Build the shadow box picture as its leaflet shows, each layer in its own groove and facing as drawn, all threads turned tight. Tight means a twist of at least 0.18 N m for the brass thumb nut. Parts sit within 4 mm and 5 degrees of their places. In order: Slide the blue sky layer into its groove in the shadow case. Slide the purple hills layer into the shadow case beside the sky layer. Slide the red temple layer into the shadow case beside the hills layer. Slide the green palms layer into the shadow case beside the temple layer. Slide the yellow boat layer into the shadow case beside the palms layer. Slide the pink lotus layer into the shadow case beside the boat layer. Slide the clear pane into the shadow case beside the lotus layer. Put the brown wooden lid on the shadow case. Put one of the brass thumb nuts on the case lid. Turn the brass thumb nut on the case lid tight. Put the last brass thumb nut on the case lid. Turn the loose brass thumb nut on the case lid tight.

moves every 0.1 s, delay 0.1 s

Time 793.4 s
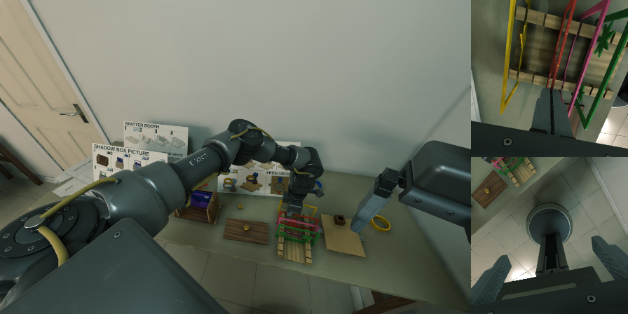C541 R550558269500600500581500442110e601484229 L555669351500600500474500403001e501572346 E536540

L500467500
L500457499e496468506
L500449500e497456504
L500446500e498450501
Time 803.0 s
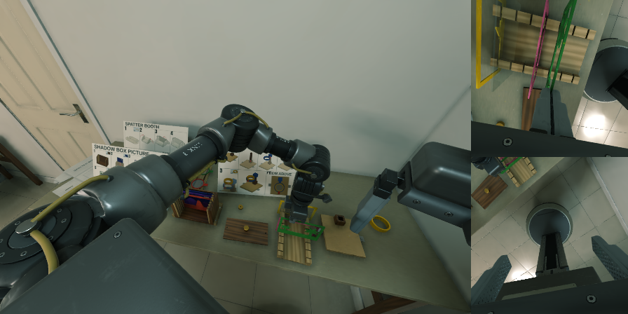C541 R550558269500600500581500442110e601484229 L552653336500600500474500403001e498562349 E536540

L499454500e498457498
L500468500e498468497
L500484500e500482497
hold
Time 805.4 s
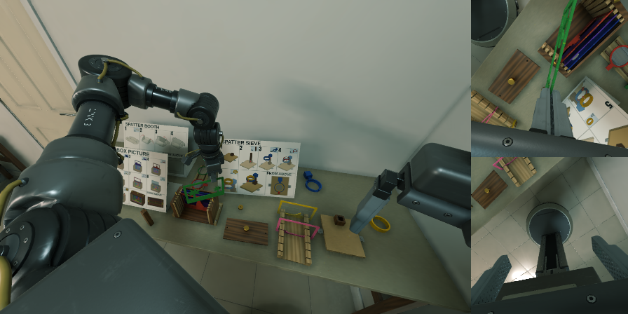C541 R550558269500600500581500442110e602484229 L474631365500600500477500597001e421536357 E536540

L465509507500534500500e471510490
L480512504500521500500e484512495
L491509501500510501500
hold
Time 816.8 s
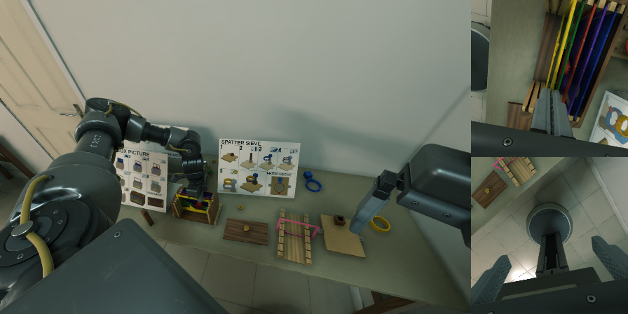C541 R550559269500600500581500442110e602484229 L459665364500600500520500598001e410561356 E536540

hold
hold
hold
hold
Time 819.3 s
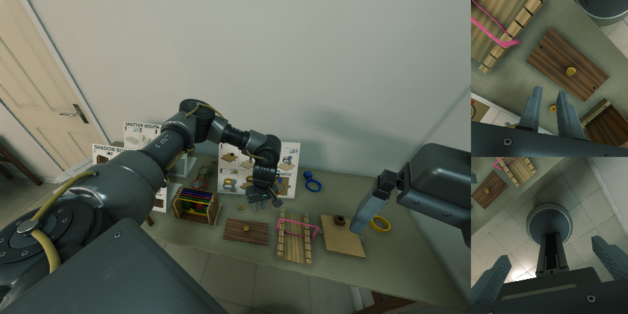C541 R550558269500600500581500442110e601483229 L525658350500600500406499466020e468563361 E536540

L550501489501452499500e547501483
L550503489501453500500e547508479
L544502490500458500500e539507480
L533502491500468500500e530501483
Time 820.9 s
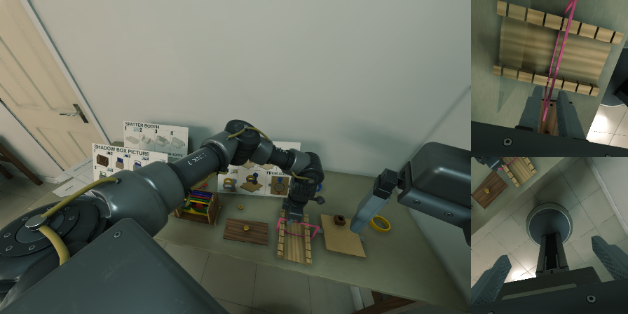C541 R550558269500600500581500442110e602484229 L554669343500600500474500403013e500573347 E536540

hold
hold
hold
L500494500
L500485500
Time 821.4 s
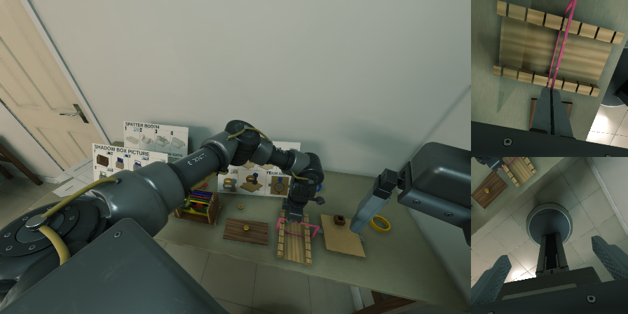C541 R550558269500600500581500442110e602484229 L554669343500600500474500403001e500573347 E536540

L500473500
L500462500e497469505
L500452500e499454504
L500447499e497448503
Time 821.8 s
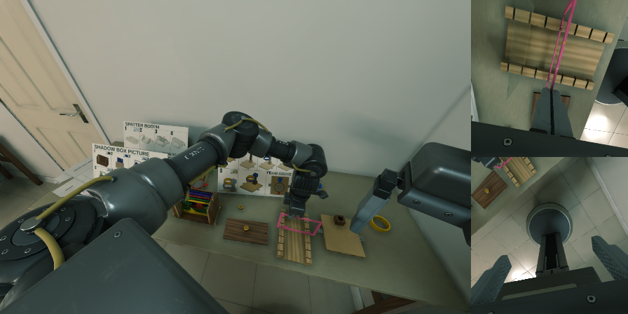C541 R550558269500600500581500442110e602484229 L554659343500600500474501403001e498565349 E536540

L500450499e498454499
L500461500e499464497
L500475500e499474497
Le500489498
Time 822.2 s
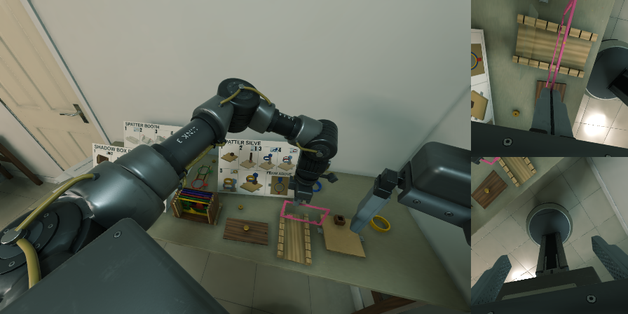C541 R550558269500600500581500442110e602484229 L554638343500600501474501403001e497546349 E536540

hold
L500500500
hold
L495498501500505500500
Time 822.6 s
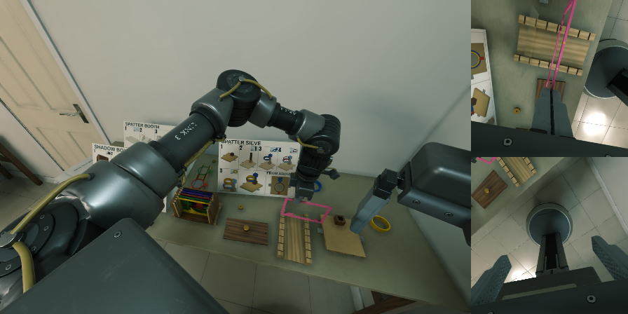C541 R550558269500600500581500442110e601484229 L554636343500600500474500403001e497542348 E536540

L485496502500514500500
L472494505500526500500
L459494508499537500500
L451496510499544500500e457483516
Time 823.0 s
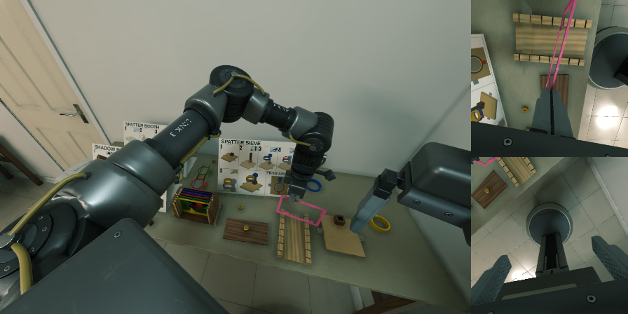C541 R550558269500600500581500442110e601484229 L547634344500600501455500411001e491540351 E536540

L450497510500547500500
L450497510500547500500
L450497509500547500500
L451497509500547500500e454489507
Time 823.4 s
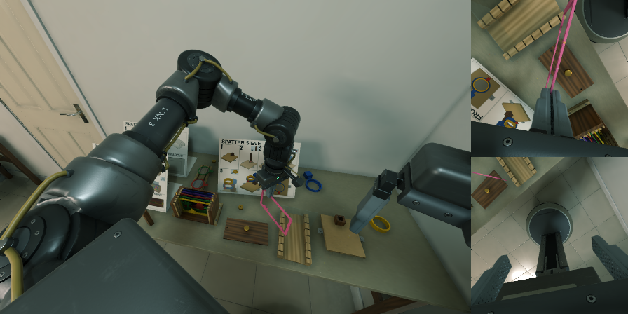C541 R550558269500600500581500442110e602484229 L526633348500600500409500459001e473534357 E536540

L450498509500547501500e455492505
L451498510500547501500e452501505
L451497510500547500500e446508504
L449497510500548500500e443511501
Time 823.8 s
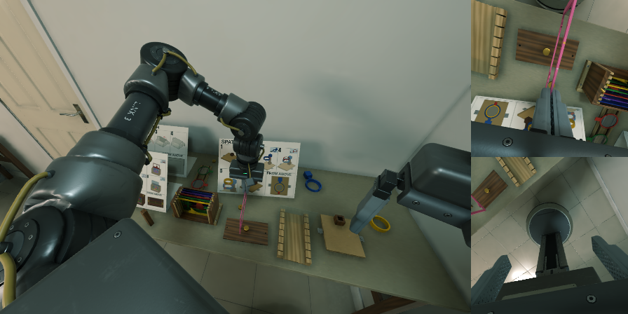C541 R550559269500600500581500442110e602484229 L507632352500600500402500519001e452531360 E536540

L450498509500547501500
L451499509500547501500
L452499510500547500500
L451500510500547500500
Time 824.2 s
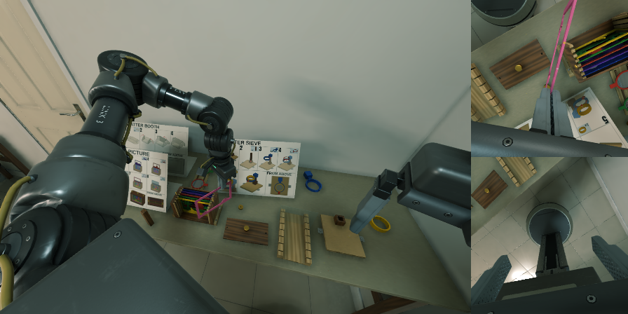C541 R550558269500600500581500442110e602484229 L483631357500600500446500584001e428535359 E536540

L451503509500547500500e452507484
L458508507500539501500
L473512505500526501500
L486510503500515501500e488512497
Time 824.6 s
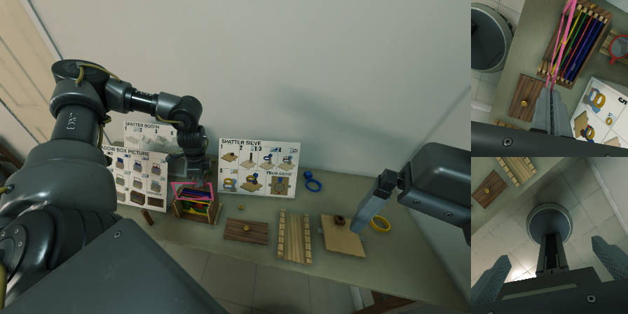C541 R550558269500600500581500442110e602484229 L465632360501600500502500600001e408538353 E536540

L496505501
hold
hold
hold
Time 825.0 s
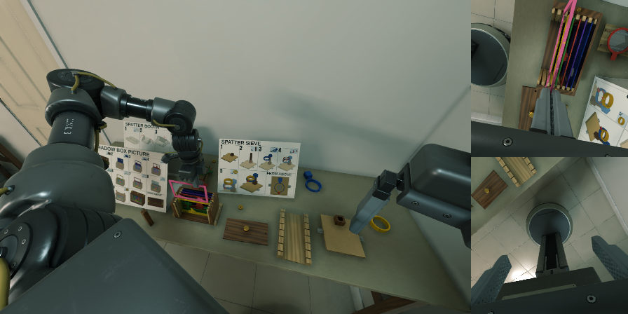C541 R550559269500600500581500442110e602484229 L459635361500600500521500598001e404542352 E536540

hold
L500506500
L500512499
L500514499
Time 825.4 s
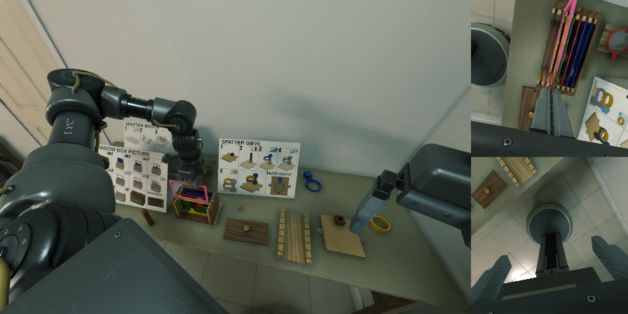C541 R550559269500600500581500442110e602484230 L459636362500600500521500598001e405542352 E536540

L501514500e499514502
L500516500
L499519499
L500527500e501518503
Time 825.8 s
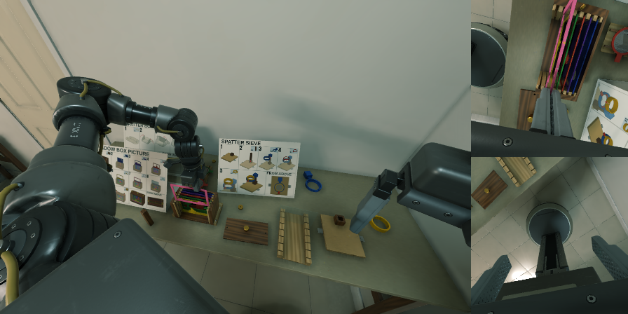C541 R550558269500600500581500442110e602484229 L459643361500600500521500598001e405547353 E536540

L500535500e504524504
Re500499501 L500540500e504527503
L501539500e506525503
L500532499
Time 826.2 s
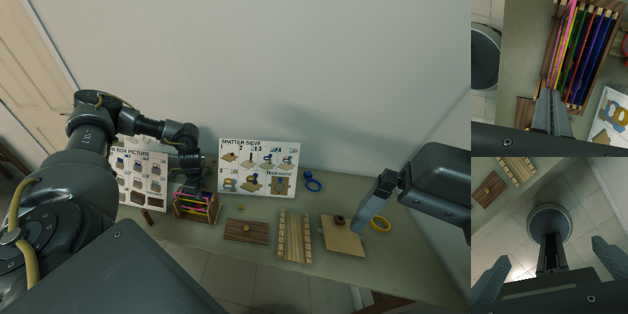C541 R550558269500600500581500442110e602484229 L459657361500600500521500598001e408556355 E536540

L500520500
L500510499
L500503499
hold
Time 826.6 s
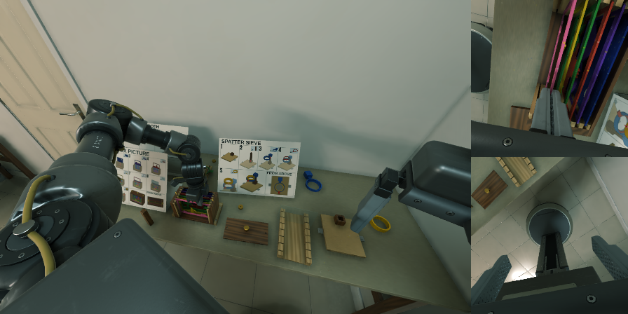C541 R550558269500600500581500442110e602484229 L459666361500600500521500598001e410562356 E536540

hold
L500500500500500499515
hold
L500499500500500500500
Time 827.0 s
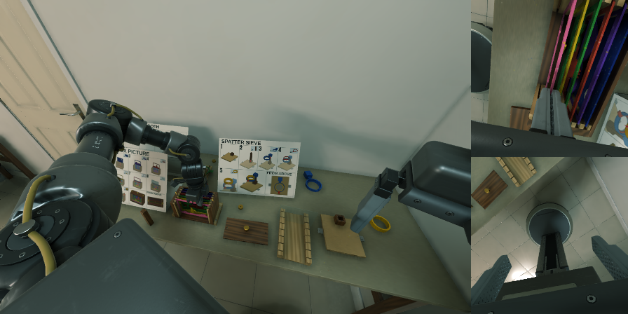C541 R550558269500600500581500442110e601484229 L459667361500600500521500598005e409562356 E536540

hold
L501497500
L504486499500497500500
L509474499500491500500
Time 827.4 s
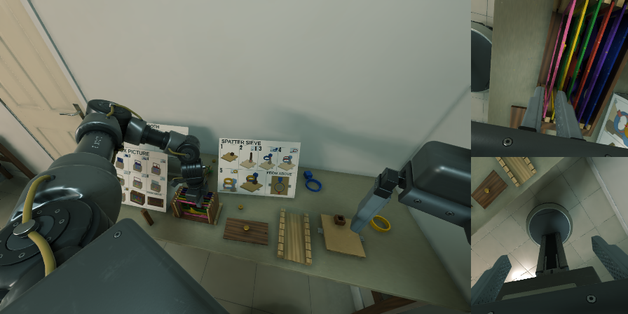C541 R550558269500600500581500442110e601484229 L459666361500600500521500598016e409562356 E536540

L525475499500477500500
L543482498500462500500
L553491499500455501500e550496517
L554497499500452501504e554500515
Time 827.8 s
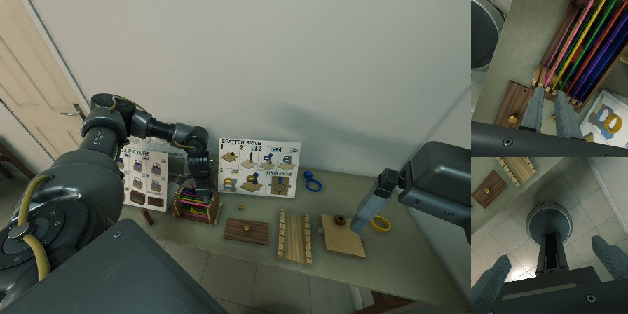C541 R550558269500600500581500442110e602484229 L467657361501600500496500600016e417558359 E536540

L554500498500451500500e552504511
L553502497500451500500e550508507
L552502498500451500500e550509504
L552502498500452499500e548508501
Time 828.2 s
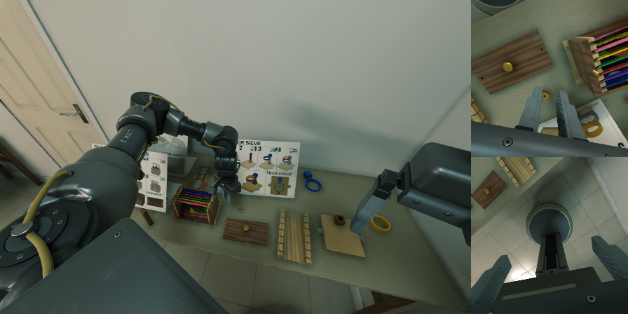C541 R550558269500600500581500442110e601484229 L493656360500600500425500566020e439560363 E536540

L554502498500451500500
L554502498500452500500
L553502498501452500500e548509492
L553502498501451500500e552503489
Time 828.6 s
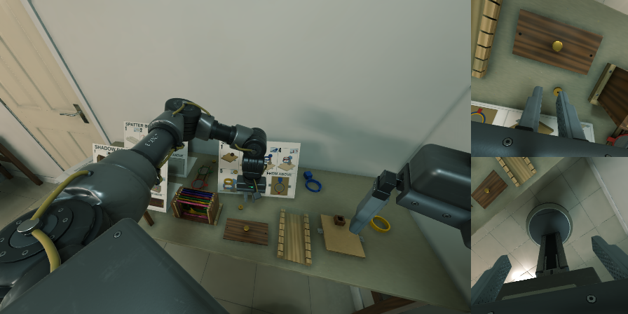C541 R550559269500600500581500442110e602484229 L516658359500600499400500501020e461564363 E536540

L552502498501452500500e553504486
L552501498500453500500e551501482
L553502497500452499500e553501479
L550502499501454500500e550500474
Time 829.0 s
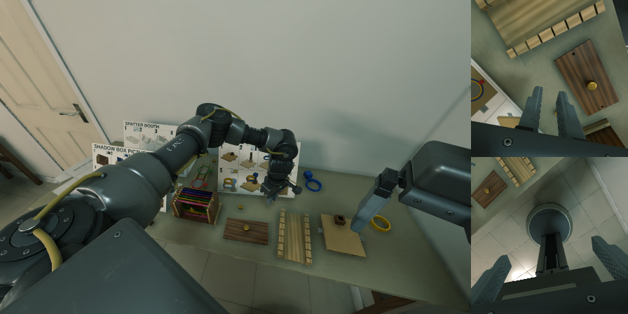C541 R550558269500600500581500442110e601484229 L539658358499600499425499434020e484565357 E536540

L539502499501463500500e541505477
L529500499501474499500e527504482
L513501499500487499500e513504491
L503500501500496500500e503502496
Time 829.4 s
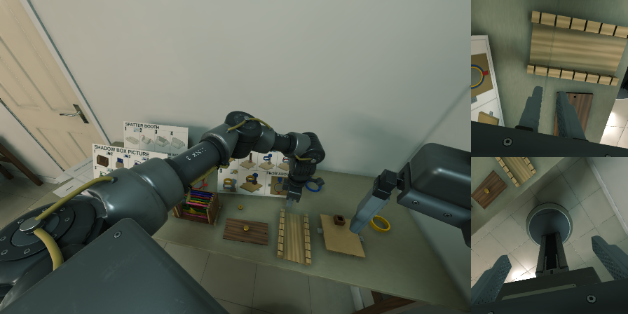C541 R550559269500600500581500442110e601484230 L556659358500600500471500404020e501567347 E536540

L499500501
hold
L501501500
L500512500
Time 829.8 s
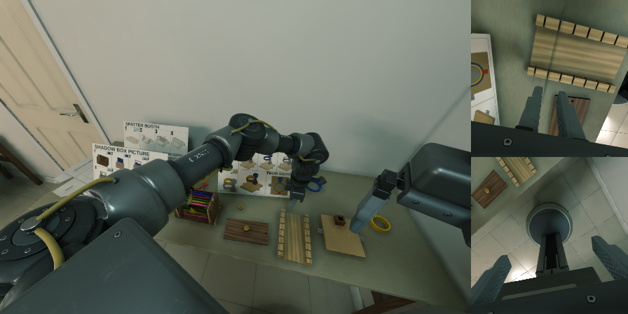C541 R550558269500600500581500442110e602484229 L558659358500600500474500403020e503568345 E536540

L499522500
L498524501
L500519501500500499480
L500511500
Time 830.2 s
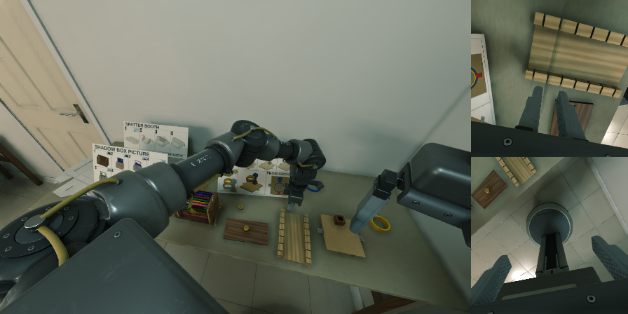C541 R550558269500600500581500442110e602484229 L557667358500600500474500403020e504573344 E536540

L500503500501500500500
hold
hold
hold
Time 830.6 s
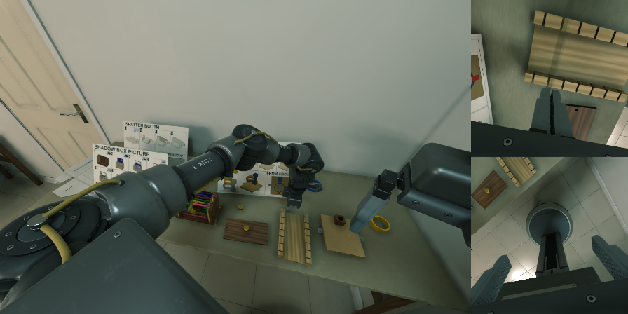C541 R550558269500600500581500442110e602484229 L557670358500600500474500403001e504575343 E536540

L500498500
L500490500
L500479500
L500467500
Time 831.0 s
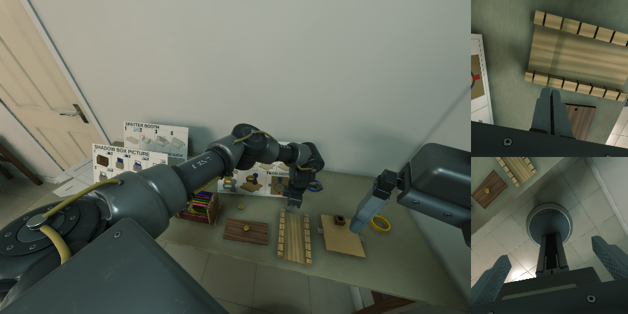C541 R550559269500600500581500442110e602484229 L557668358500600500474500403001e504573344 E536540

L500457500e496464508
L499448500e495452507
L499445499e495452504
L499454499e496462501
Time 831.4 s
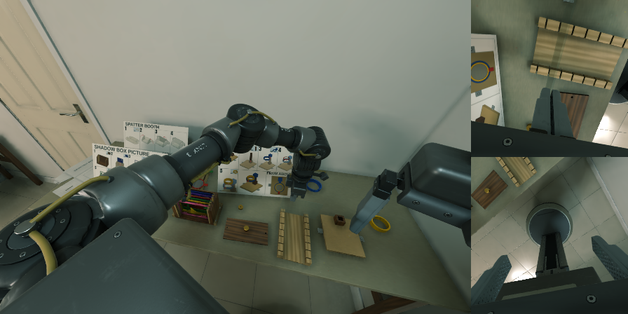C541 R550558269500600500581500442110e602484229 L557650358500600501474501403001e501559347 E536540

L500468500e499471498
L500484500e500484498
Le500494499
hold
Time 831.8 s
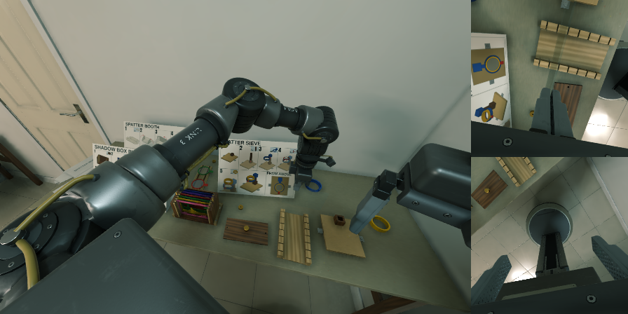C541 R550559269500600500581500442110e602484230 L557636358500600501474501403001e500546347 E536540

hold
L490496500500509500500
L478493500500520500500
L464493501500532500500
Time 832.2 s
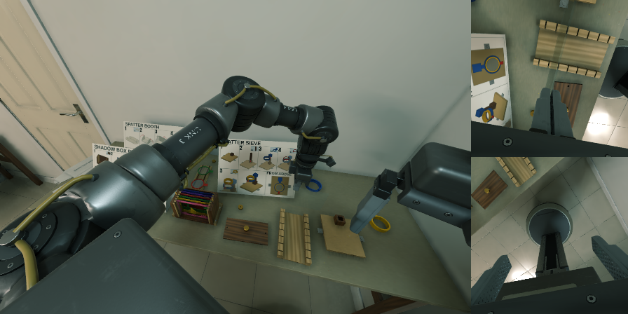C541 R550558269500600500581500442110e601484229 L556635358500600500469500405001e498545348 E536540

L453495500499541500500
L447496500499546500500
L447497500500546500500e453482514
L448497500500547500500e454482510
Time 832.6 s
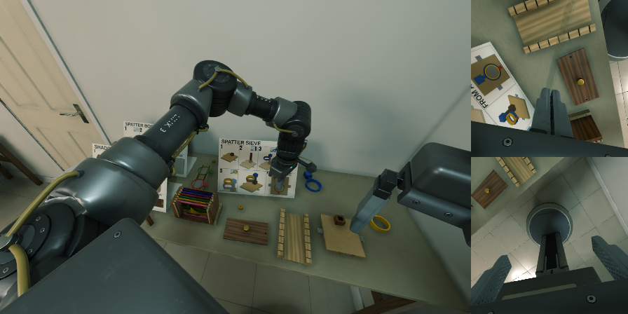C541 R550558269500600500581500442110e602484229 L537633358500600500423500437001e481538356 E536540

L448497499500548500500e453485508
L449497499500547500500e453488506
L447497500500547500500e450498506
L448498500499546501500e448504505
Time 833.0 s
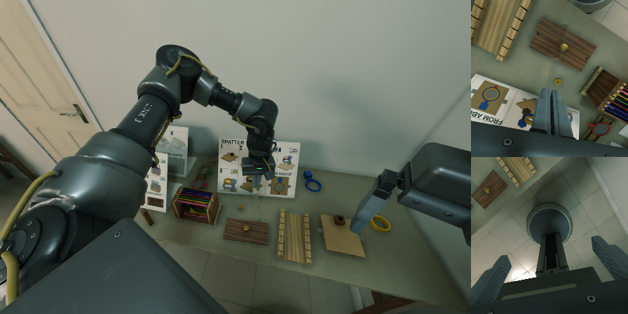C541 R550558269500600500581500442110e601484229 L514632358501600501400501503001e460532359 E536540

L447498500499547501500e447507502
L448498500500547500500e446506498
L448498500500547500500
L447498500500548500500
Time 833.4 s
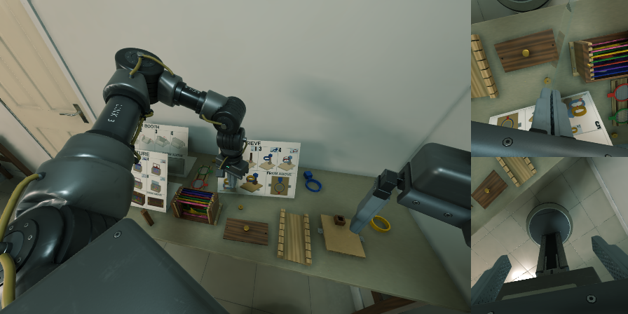C541 R550558269500600500581500442110e602484229 L492631358501600500425501566001e437534360 E536540

L449499499500547500500
L449502500500546501500
L452506500500544501500
L464510500500534501500
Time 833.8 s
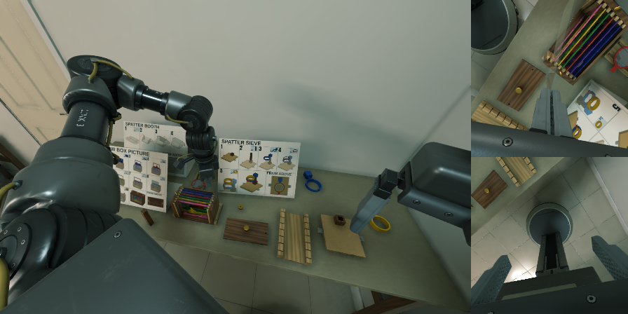C541 R550558269500600500581500442110e602484229 L469631358501600500485500599001e414537355 E536540

L479511500500520500500
L491507500500509500500
L498503500500503501500
hold
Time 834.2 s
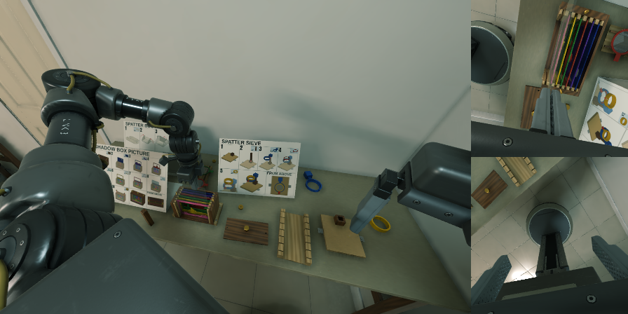C541 R550558269500600500581500442110e602484229 L459635358501600500520500598001e403542351 E536540

hold
L499505499
L499512499
L500515499
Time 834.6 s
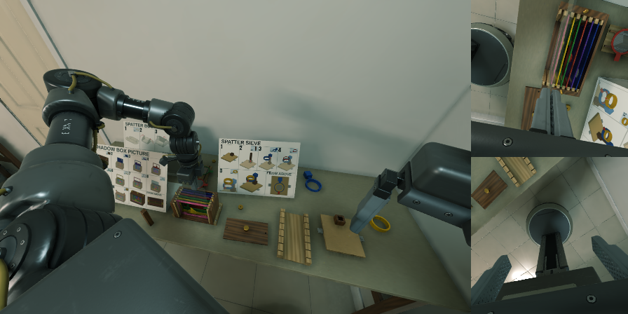C541 R550558269500600500581500442110e601484229 L458636358500600500521500598001e403542351 E536540

L501514500e501513503
L500515500
L500519500
L500527500e502520503
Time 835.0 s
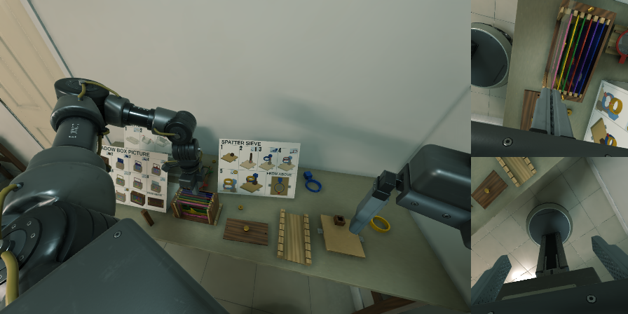C541 R550559269500600500581500442110e602484230 L458643358500600500521500598001e404548353 E536540

L500535500
L499539500e504526504
L500538500e505526502
L501531499e504520502
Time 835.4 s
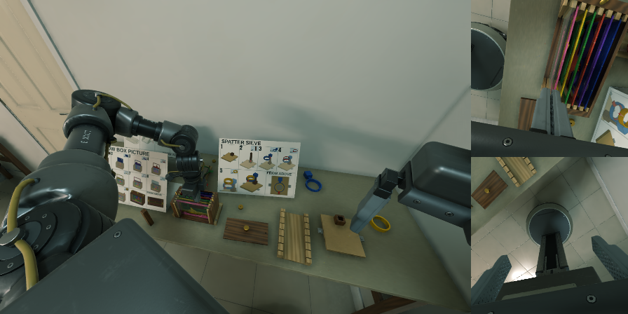C541 R550558269500600500581500442110e602484229 L458657358500600500521500598001e406556354 E536540

L501521499e504511502
L500510500e503505501
Le500501500
hold
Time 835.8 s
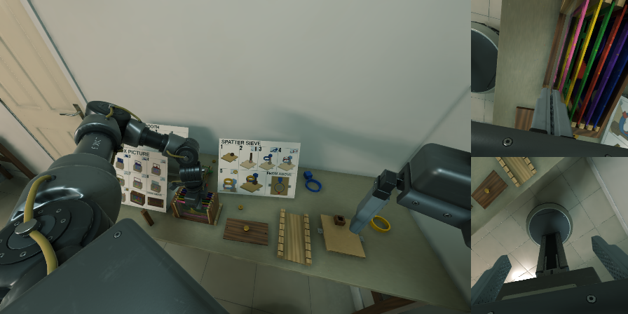C541 R550559269500600500581500442110e602484229 L458667358500600500521500598001e408563355 E536540

hold
L500500499500500500515
hold
hold
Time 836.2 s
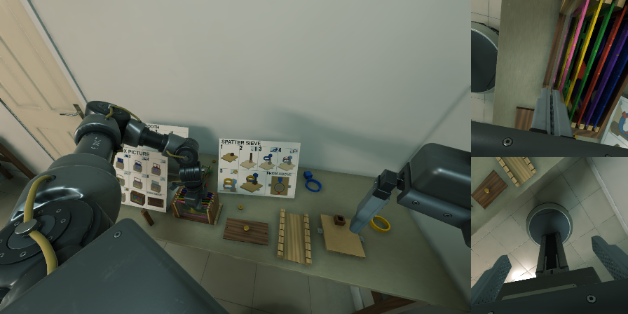C541 R550559269500600500581500442110e602484229 L458667358500600500521500598001e408563355 E536540

hold
L501498500
L504487500
L511476498
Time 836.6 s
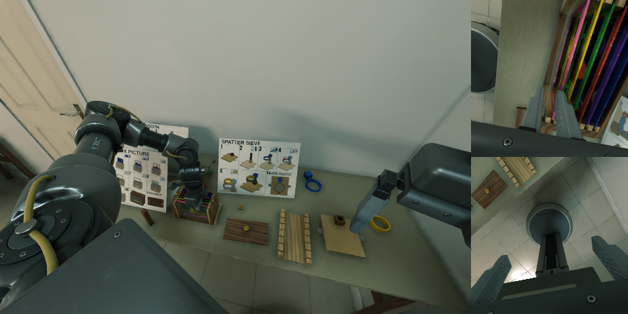C541 R550559269500600500581500442110e602484229 L458667358500600500521500598016e408563355 E536540

L529475494500499500500
L546481490500498500500
L556490486500498500500e557494519
L559499485500498500529
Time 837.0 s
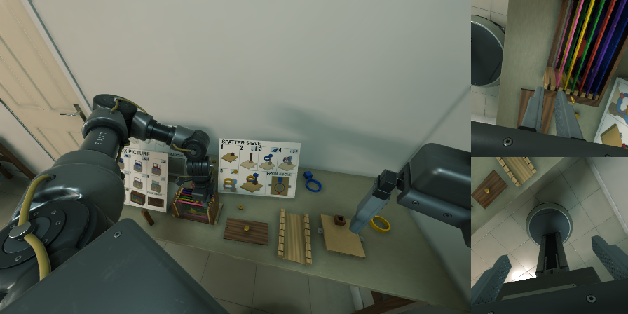C541 R550558269500600500581500442110e602484230 L470657356501600500519500598016e418559359 E536540

L560504485500498500500
L557507485500498500500
L554515486500498500500
L547525488
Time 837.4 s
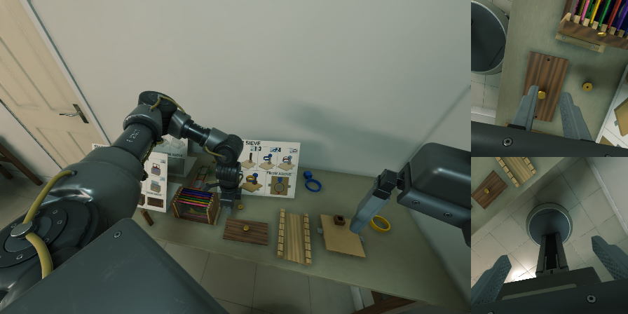C541 R550558269500600500581500442110e601484229 L495658349500600500516500599037e444560364 E536540

L531540492e537526495
L515550496
L504544499
L499532500
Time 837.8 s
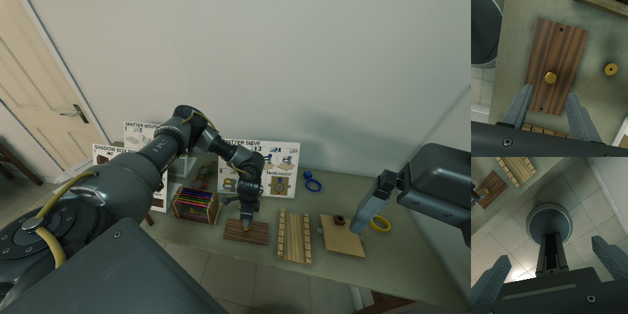C541 R550559269500600500581500442110e601484230 L510674345499600500515500599045e462571362 E536540

L498517501
hold
hold
hold
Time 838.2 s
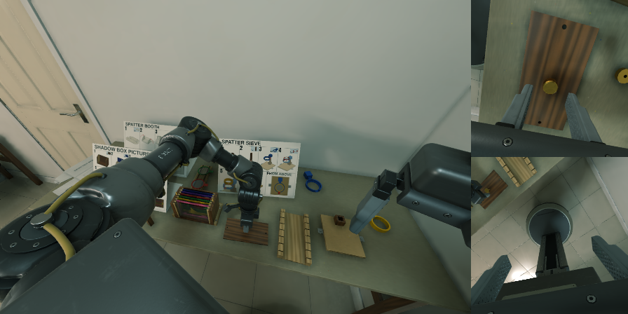C541 R550559269500600500581500442110e602484229 L510683345500600500515500599045e464577360 E536540

L500513501
L500526501
L500527500
L500520500
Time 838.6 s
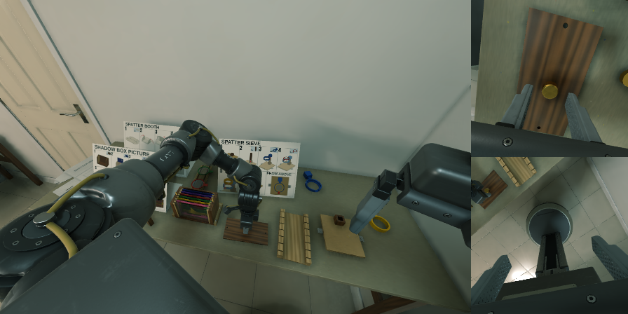C541 R550559269500600500581500442110e602484230 L510689346500600500515500599045e464581360 E536540

L499511500
hold
hold
L500499500500500500460
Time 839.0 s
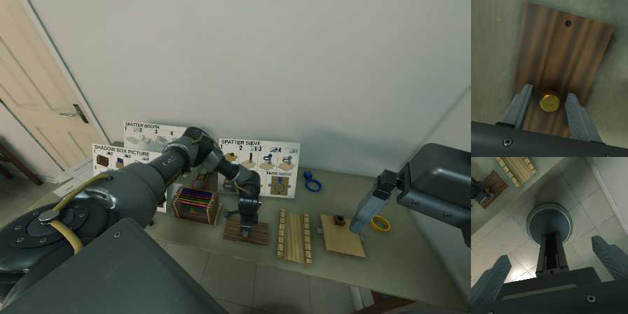C541 R550559269500600500581500442110e602484229 L510694346500600500515500599045e465585358 E536540

L500500500500500500460
L500500500500500500460
L500500500500500500470
hold
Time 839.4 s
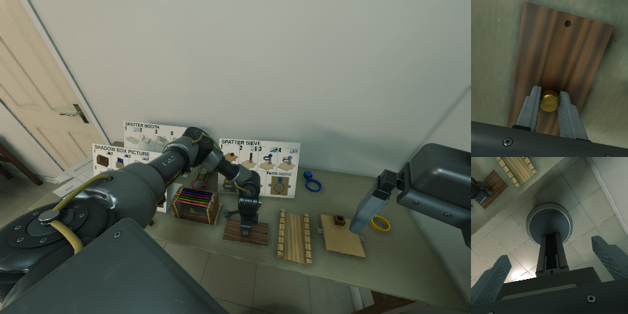C541 R550559269500600500581500442110e602484229 L510694346500600500515500599023e465585358 E536540

hold
L500498500
L500490500
L500478500
L500463500
